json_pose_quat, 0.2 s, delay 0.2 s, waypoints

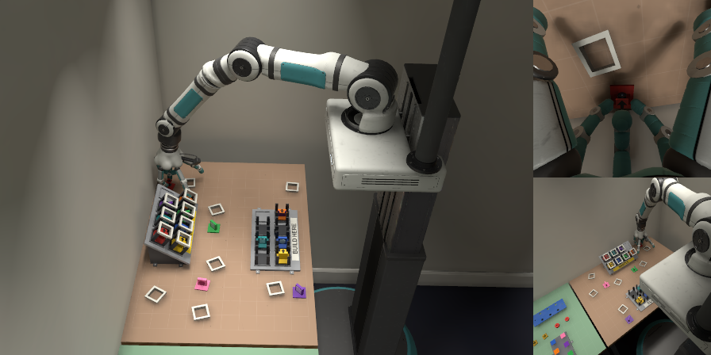R 677 -222 884, 9 -1 -100, 91 41 7, 90, tips 0 -119 127, 111 -36 129, 13 16 148, 12 -17 93, -19 -7 148. Base. Camera 361 1300 2219, -1 -76 -65, -100 0 3
{"arm": {"position": [0.677, -0.222, 0.884], "rotation": [0.040, 0.542, 0.839, 0.017], "gripper": 0.090, "thumb": [0.000, -0.119, 0.127], "index": [0.111, -0.036, 0.129], "middle": [0.013, 0.016, 0.148], "ring": [0.012, -0.017, 0.093], "little": [-0.019, -0.007, 0.148]}, "base": [0.000, 0.000, 0.000]}

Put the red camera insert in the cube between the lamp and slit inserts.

{"arm": {"position": [0.676, -0.221, 0.896], "gripper": 0.076, "middle": [0.004, 0.008, 0.142], "little": [-0.009, -0.001, 0.142]}}
